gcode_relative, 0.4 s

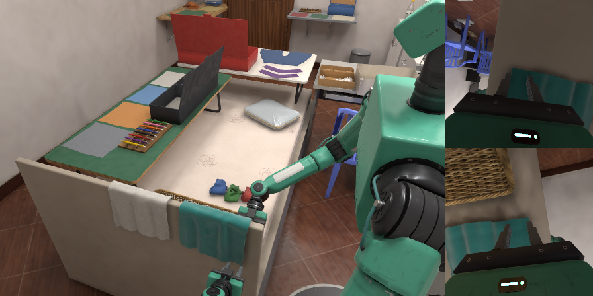R 440 -56 183, 1 91 -42, -100 2 1, 35. L 443 64 172, -1 -91 -42, 100 -1 0, 35. Base. Camera 254 704 1150, 28 -77 -57, -94 -34 0

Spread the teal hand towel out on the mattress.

T1 G91 G1 X0.9 Y18.4 Z-2.4
T2 G91 G1 X4.3 Y-17.3 Z-9.8
